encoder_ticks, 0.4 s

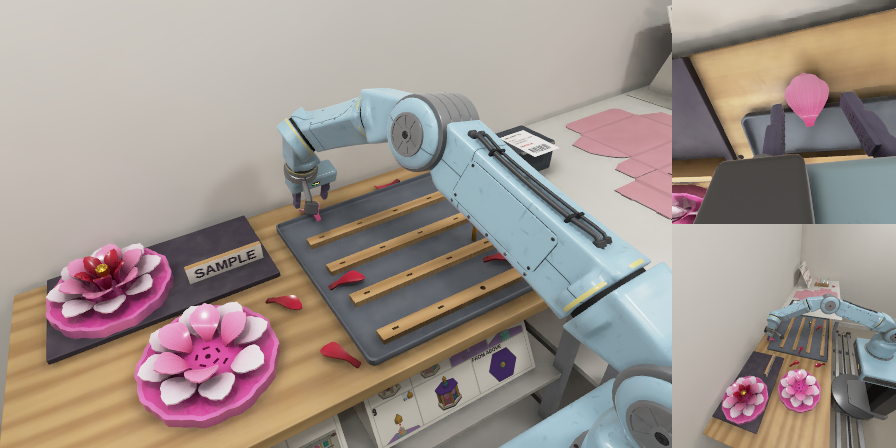R joints -3 66 15 50 -34 55 1, 806 106 48, 31 3 -95, 4 -100 -2, 56. Torso joints 530. Base. Camera -27 386 615, 74 -32 -59, -45 -89 -8
2018,2799,2222,2620,1657,2678,2063,56,530,0,0,2048

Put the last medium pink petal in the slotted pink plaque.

2013,2835,2218,2585,1657,2673,2062,56,530,0,0,2048
